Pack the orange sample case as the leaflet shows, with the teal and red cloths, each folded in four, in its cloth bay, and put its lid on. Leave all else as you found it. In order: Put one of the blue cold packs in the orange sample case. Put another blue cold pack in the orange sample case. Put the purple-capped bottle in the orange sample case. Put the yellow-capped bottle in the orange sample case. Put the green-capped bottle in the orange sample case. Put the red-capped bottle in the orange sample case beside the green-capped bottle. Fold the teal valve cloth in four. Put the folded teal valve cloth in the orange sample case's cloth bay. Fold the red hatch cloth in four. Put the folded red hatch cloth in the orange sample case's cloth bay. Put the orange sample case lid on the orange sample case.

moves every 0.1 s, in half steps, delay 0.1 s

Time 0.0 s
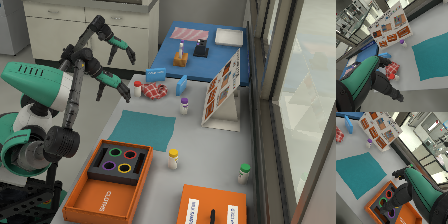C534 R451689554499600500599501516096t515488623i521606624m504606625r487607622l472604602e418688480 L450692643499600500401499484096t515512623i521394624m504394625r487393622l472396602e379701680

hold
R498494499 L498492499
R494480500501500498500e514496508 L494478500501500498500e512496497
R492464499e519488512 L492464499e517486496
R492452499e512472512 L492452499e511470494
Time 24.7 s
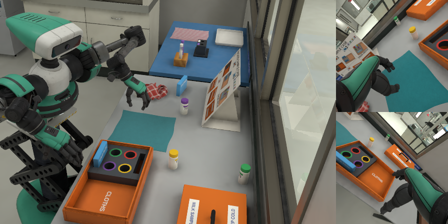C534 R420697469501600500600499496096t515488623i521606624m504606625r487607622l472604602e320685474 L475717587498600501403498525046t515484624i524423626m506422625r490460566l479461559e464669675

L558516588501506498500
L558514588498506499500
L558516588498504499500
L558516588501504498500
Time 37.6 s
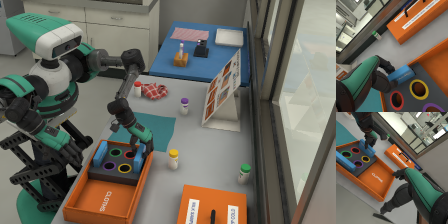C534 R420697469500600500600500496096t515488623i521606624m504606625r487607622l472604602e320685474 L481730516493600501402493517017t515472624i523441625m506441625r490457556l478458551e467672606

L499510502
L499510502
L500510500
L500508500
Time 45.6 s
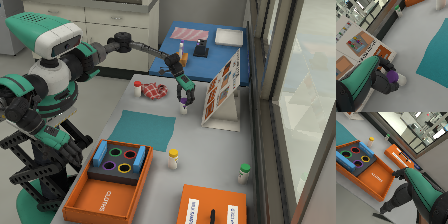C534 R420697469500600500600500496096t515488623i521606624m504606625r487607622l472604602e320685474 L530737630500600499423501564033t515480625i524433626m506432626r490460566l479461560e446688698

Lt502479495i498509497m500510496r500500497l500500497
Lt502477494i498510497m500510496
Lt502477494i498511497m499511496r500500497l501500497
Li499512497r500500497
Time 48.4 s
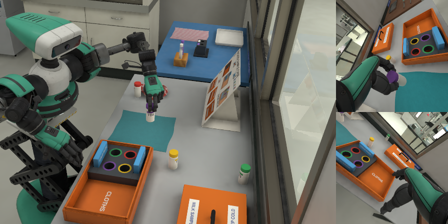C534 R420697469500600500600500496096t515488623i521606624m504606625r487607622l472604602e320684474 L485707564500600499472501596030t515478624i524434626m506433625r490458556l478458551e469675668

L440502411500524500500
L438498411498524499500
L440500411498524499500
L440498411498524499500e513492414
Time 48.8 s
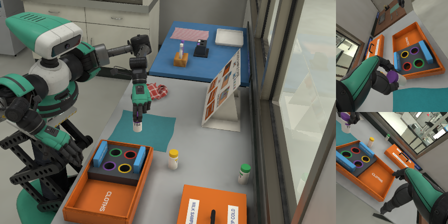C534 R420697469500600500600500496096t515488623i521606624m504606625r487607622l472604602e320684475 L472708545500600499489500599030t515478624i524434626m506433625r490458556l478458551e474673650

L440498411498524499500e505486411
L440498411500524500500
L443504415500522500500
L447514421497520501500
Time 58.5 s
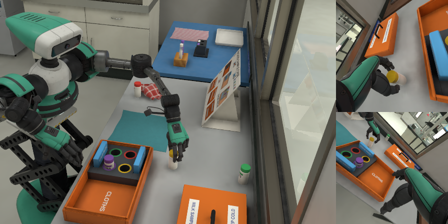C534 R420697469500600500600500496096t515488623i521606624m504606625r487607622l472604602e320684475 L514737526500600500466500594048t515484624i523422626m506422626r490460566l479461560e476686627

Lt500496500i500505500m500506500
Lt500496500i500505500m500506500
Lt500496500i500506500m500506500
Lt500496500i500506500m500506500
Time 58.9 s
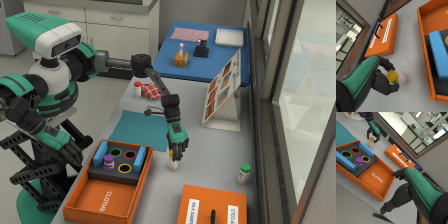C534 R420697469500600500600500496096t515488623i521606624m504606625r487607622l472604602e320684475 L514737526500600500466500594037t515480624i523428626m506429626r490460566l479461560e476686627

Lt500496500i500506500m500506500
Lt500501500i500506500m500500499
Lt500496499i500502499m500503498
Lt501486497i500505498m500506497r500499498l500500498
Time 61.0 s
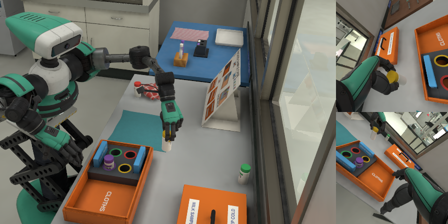C534 R420697469500600500600500496096t515488623i521606624m504606625r487607622l472604602e320684475 L503709522500600500474500597031t515478624i524433625m506433625r490458556l478458551e474674625

L405492464502536501500e494496482
L399500462500538500500e495502476
L399502462500536500500e494506474
L406506465500534500500e493506471
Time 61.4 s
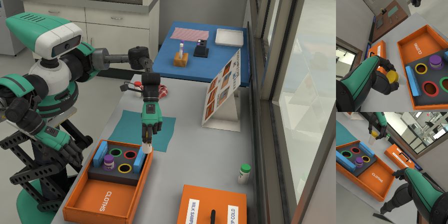C534 R420697469500600500600500496096t515488623i521606624m504606625r487607622l472604602e320684475 L485708515500600500498500600031t515478624i524433625m506433625r490457556l478458551e473674621

L416524469500530500500e495514472
L436546477499520502500e499524478
L457564484499512502500e501530487
L473558491e502522496
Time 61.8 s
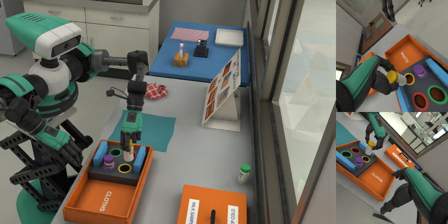C534 R420697469501600500600499496096t515488623i521606624m504606625r487607622l472604602e320684475 L469715509500600501516499599031t515478624i524433625m506433625r490457556l478458551e472677616

L486542496e502514496
L496520500e502510501
hold
L500498500
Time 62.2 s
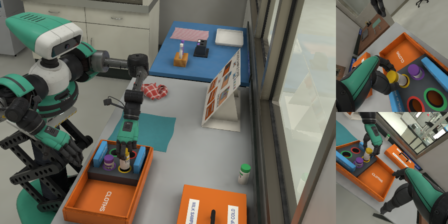C534 R420697469500600500600500496096t515488623i521606624m504606625r487607622l472604602e320684475 L466723508500600500518500598031t515478624i524433625m506433625r490457556l478458551e472680615

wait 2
L500500500
L500504500
L500508500501500498500t501479494
L498510499499500497500
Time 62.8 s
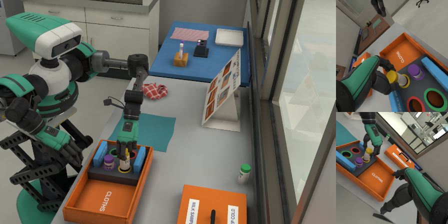C534 R420697469500600500600500496096t515488623i521606624m504606625r487607622l472604602e320684475 L466723508500600500517500598031t515478624i524433625m506433625r490457556l478458551e472681615

L498510499499500497500
L500510500
L500510500
L500510500
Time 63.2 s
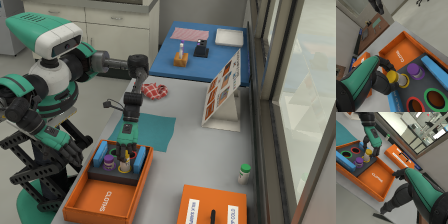C534 R420697469500600500600500496096t515488623i521606624m504606625r487607622l472604602e320684475 L466726507501600500517500598030t515478624i524433625m506433625r490457556l478458551e473682615

L500510500
L500510500
L499510502
L497510501
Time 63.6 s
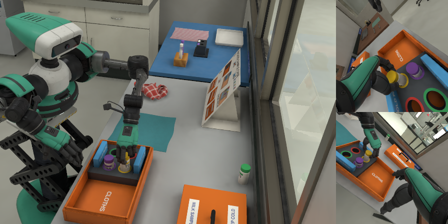C534 R420697469500600500600500496096t515488623i521606624m504606625r487607622l472604602e320684475 L466728507501600500517500598030t515478624i524433625m506433625r490457556l478458551e473683615

L500510500
L500510500
L500510500
L500510500
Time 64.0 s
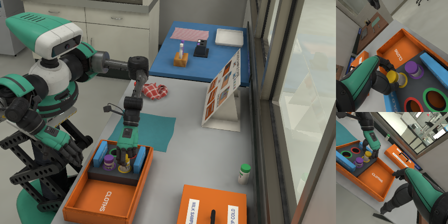C534 R420697469500600500600500496096t515488623i521606624m504606625r487607622l472604602e320684475 L466730507501600500517500598030t515478624i524433625m506433625r490457556l478458551e473684615

L500510500
L499510502
L499510502
L500508500
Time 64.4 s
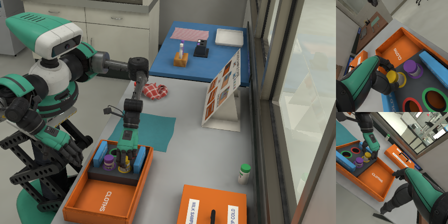C534 R420697469500600500600500496096t515488623i521606624m504606625r487607622l472604602e320684475 L466733508501600500517500598030t515478624i524433625m506433625r490457556l478458551e473685615

L500508500
L500508500
L500508500
hold
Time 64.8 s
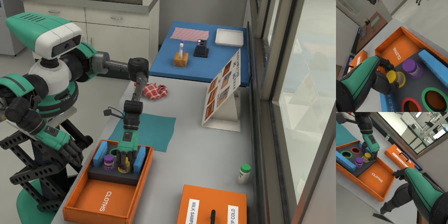C534 R420697469501600500600500496096t515488623i521606624m504606625r487607622l472604602e320684475 L466734507501600500517500598030t515478624i524433625m506433625r490457556l478458551e473686615

hold
L501500498500500500500
hold
hold
L500500500
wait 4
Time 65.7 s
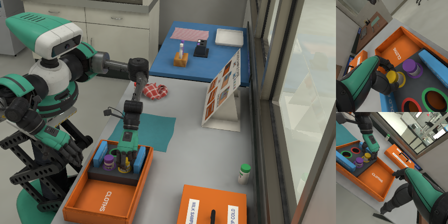C534 R420697469500600500600500496096t515488623i521606624m504606625r487607622l472604602e320684475 L466734507502600499517500598031t515478624i524433625m506433625r490457556l478458551e473686615

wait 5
Lt500488498i499505499m500506498
Lt500499500i500501500m500501500
L500500500t500501500i500499500m500499500
Lt500501500i500498500m500498500
Lt500501500i500498500m500498500
Lt500502500i500497500m500497500
Lt500506500i500492500m500492500r500502502l500501502
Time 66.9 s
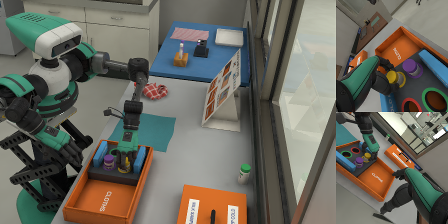C534 R420697469500600500600500496096t515488623i521606624m504606625r487607622l472604602e320684475 L466734507502600499517500598036t515481624i524431625m506430625r490457556l478458551e473686615

Lt500505500r500502506l500502505
Lt500501500r500501504l500501504
Lr500501503
L500496500r500499504l501501503
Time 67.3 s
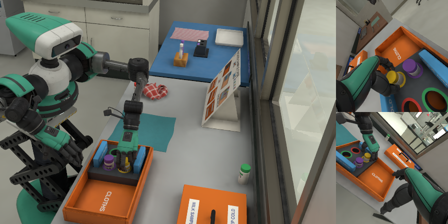C534 R420697469500600500600500496096t515488623i521606624m504606625r487607622l472604602e320684475 L466734507502600499517500598048t515486624i524424625m506423625r490459560l478460555e473686615

L499488502r500500504
L497474501l501501503
L497456501r500500502
L500448500r500500502l500500501
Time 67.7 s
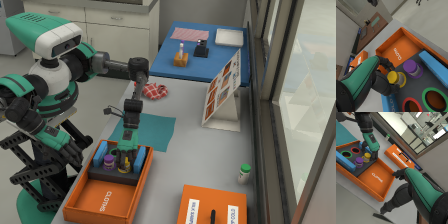C534 R420697469500600500600500496096t515488623i521606624m504606625r487607622l472604602e320684475 L466730507501600499517500598046t515484624i524423625m506423625r490459564l479461558e473684615

L500458500l500500501
L500472500
hold
hold
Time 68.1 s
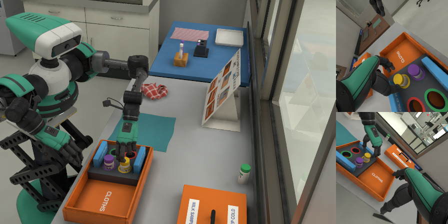C534 R420697469500600500600500496096t515488623i521606624m504606625r487607622l472604602e320684475 L466723507502600499517500598046t515484624i524423625m506423625r490459566l479461559e473682615

L499500502
hold
B500500502
B502501510
B505503523
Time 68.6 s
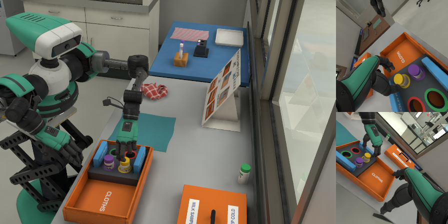C534 R421697469501600500600499496096t515488623i521606624m504606625r487607622l472604602e322684474 L466723508502600499517500599046t515484624i524423625m506423625r490459566l479461560e473682616

B507504536
B509506547
L502500501 B511507557
B512508565
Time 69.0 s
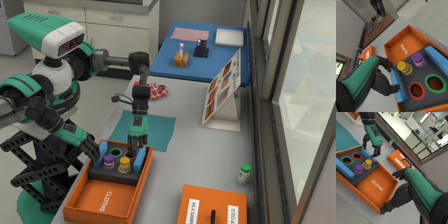C534 R439697477501600500600499508096t515488623i521606624m504606625r487607622l472604602e343684470 L480723521502600500505500600046t515484624i524423625m506423625r490459566l479461560e474682631

B513509572
B514510576
B515510578
B514510577
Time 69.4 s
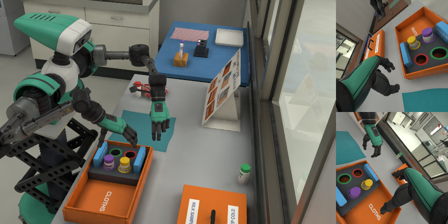C534 R470697498500600500596500529096t515488623i521606624m504606625r487607622l472604602e379684470 L500723549502600500484500599046t515484624i524423625m506423625r490459566l479461560e470682656

B514509574
B513508568
B511507561
B509507552
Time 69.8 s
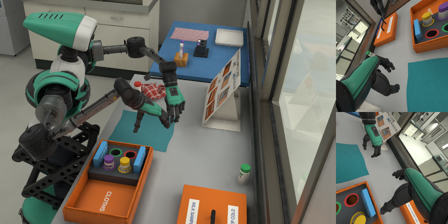C534 R496697524500600500587500549096t515488623i521606624m504606625r487607622l472604602e410684477 L514723580502600500463500593046t515484624i524423625m506423625r490459566l479461560e463682678

B508505541
B506503528
L499498497502500501500 B503502516
hold
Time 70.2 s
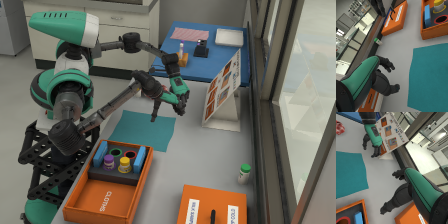C534 R506697539500600500582500558096t515488623i521606624m504606625r487607622l472604602e423684482 L519723597502600500454501589046t515484624i524423625m506423625r490459566l479461560e458682686

hold
hold
hold
hold
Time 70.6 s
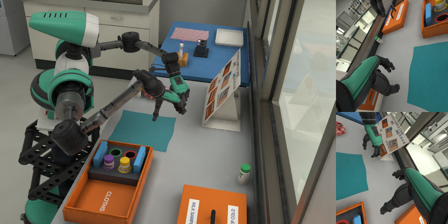C534 R506697540500600500581499558096t515488623i521606624m504606625r487607622l472604602e424684482 L518722598501600501453500588046t515484624i524423625m506423625r490459566l479461560e458682687

hold
Ri501500500r500492501l500499501
Ri502500500m501500500r500462496l502480507
Ri502500500m502500500r502437471l505448498
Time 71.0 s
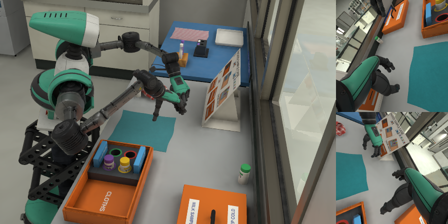C534 R506697540500600500581500558096t515488623i522605624m504606625r487601622l472603603e424684482 L519722598501600501453500588046t515484624i524423625m506423625r490459566l479461560e458682687

Rm502500500r502447450l507438471
Rr502475452l505460452
Rr501496474l502487464
Rl500500483
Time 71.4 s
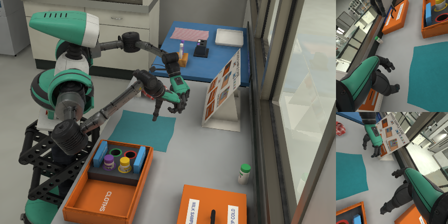C534 R506697540500600500581500558096t515488623i523606624m506606625r490540571l479538569e424684482 L519723598501600501453500588046t515484624i524423625m506423625r490459566l479461560e458682687

Rr500500498
R503500499500502500500t500505501i500491501m500494500r500500498l500501497 L498494506
R510502496503508499500t500511501i500486501m500489500 L492486514
R522504490505516498500t500511501i501486500m500488500 L485474531500496500500
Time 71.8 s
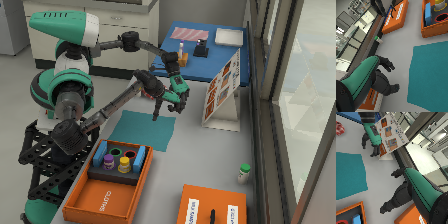C534 R507697540500600501582499557096t515491624i523599625m506603625r490540566l478539560e424684482 L518722599501600501453500588046t515484624i524423625m506423625r490459566l479461560e458681687

R535508484508524497500t500513500i501489500m500488500 L478466552500492500500
R545512480510530498500t500511500i500495500m500489500 L471466573500488500500
R549512477510534498500t500505500i500497500m500495500 L463474587499484502500e454486578
R551512478510534496500t500502500m500499500 L460478594499482502500e443484582
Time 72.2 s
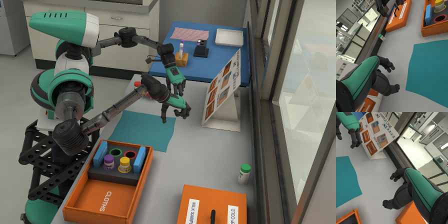C534 R516699536503600507592495538065t515507624i524586625m506587625r490540566l478539560e425684483 L512715614502600501445500584046t515484624i524423625m506423625r490459566l479461560e450678702

R551512476511536494500t500506500i500496500m500498500r500500499l501500499 L459480596499480502500
R551514476510536496500t500502500i500499500r500501500l501500500 L460482594499478502500
R551514476510536496500t500504500i500498500m500497500 L462480595499478502500
R551514478510536496500t500498500i500501500m500499500r500500501 L461482597501480503500
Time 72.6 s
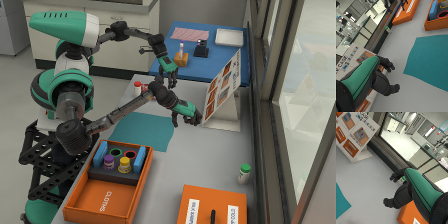C534 R526702531508599513598490515060t515510624i524584625m506585625r490540566l479539559e427685483 L505711631502600500435501576046t515484624i524423625m506423625r490459566l479461560e440677714

R551514478512534497500 L459482596501480503500e425500555
R551512478510534496500t500498500m500501500 L459480596499480502500e421498549
R551514478510536496500 L460480594499480502500e419502544
R551514478510536496500 L462482595501480503500e419504537
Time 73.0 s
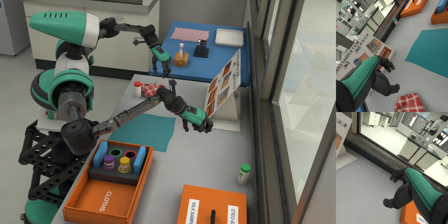C534 R538705527514597519599488489062t515508624i524585625m506585625r490540566l479539560e432686484 L497707652501600500424501565046t515484624i524423625m506423625r490459566l479461560e424678727

R551514476510536496500 L461482597501478503500
R551512476510536496500 L461480597500478500500
R551512478510536496500 L461480597500480500500
R550514480510536496500 L461482597501480503500
